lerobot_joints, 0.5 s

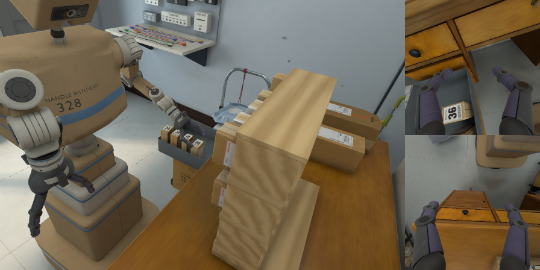R joints 125 42 -105 120 -84 22 76, 349 -280 406, 0 0 -100, 0 100 0, 126, tips 0 -74 146, 0 74 147. L joints -39 29 10 125 -8 -22 108, 347 377 217, 86 -6 -51, -18 -96 -20, 78, tips 0 48 146, 0 -47 146. Torso joints 360. Base. Camera 786 -456 915, -36 73 -58, 86 50 8
{"right_j1.pos": 125.1, "right_j2.pos": 42.3, "right_j3.pos": -105.5, "right_j4.pos": 120.2, "right_j5.pos": -83.7, "right_j6.pos": 22.4, "right_j7.pos": 76.0, "right_grip.pos": 100, "right_thumb_x.pos": 0.0, "right_thumb_y.pos": -74.4, "right_thumb_z.pos": 146.1, "right_index_x.pos": 0.0, "right_index_y.pos": 73.7, "right_index_z.pos": 146.7, "left_j1.pos": -39.0, "left_j2.pos": 29.2, "left_j3.pos": 10.4, "left_j4.pos": 125.4, "left_j5.pos": -7.5, "left_j6.pos": -22.3, "left_j7.pos": 108.3, "left_grip.pos": 62, "left_thumb_x.pos": 0.0, "left_thumb_y.pos": 47.6, "left_thumb_z.pos": 146.1, "left_index_x.pos": 0.0, "left_index_y.pos": -46.7, "left_index_z.pos": 146.5, "t1.pos": 360.1, "forward.pos": 0.0, "left.pos": 0.0, "turn_left.pos": 0.0}

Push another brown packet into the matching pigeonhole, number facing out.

{"right_j1.pos": 125.1, "right_j2.pos": 42.2, "right_j3.pos": -105.5, "right_j4.pos": 120.2, "right_j5.pos": -83.7, "right_j6.pos": 22.4, "right_j7.pos": 76.0, "right_grip.pos": 100, "right_thumb_x.pos": 0.0, "right_thumb_y.pos": -74.4, "right_thumb_z.pos": 146.1, "right_index_x.pos": 0.0, "right_index_y.pos": 73.6, "right_index_z.pos": 146.7, "left_j1.pos": -45.2, "left_j2.pos": 38.6, "left_j3.pos": 21.2, "left_j4.pos": 118.3, "left_j5.pos": -18.7, "left_j6.pos": -22.9, "left_j7.pos": 135.8, "left_grip.pos": 62, "left_thumb_x.pos": 0.0, "left_thumb_y.pos": 47.8, "left_thumb_z.pos": 146.1, "left_index_x.pos": 0.0, "left_index_y.pos": -47.0, "left_index_z.pos": 146.5, "t1.pos": 360.1, "forward.pos": 0.0, "left.pos": 0.0, "turn_left.pos": 0.0}
